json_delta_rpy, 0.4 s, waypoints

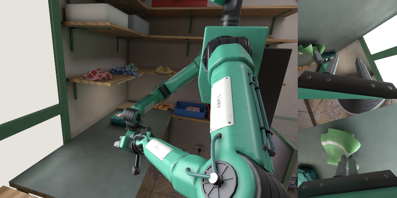R 445 40 879, 0 -37 -93, -1 93 -37, 7. L 439 235 966, 74 -47 -48, 67 55 50, 46. Base. Camera 141 830 1387, 28 -92 -28, -95 -30 5

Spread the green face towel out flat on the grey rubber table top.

{"right": {"position": {"x": -0.8, "y": 22.7, "z": -20.5}, "rotation": {"roll": -3.4, "pitch": -0.3, "yaw": 0.4}, "grip": 0.05}, "left": {"position": {"x": -0.2, "y": -0.2, "z": 0.1}}, "base": {"forward": 0.0, "left": 0.0, "turn_left": 0.1}}
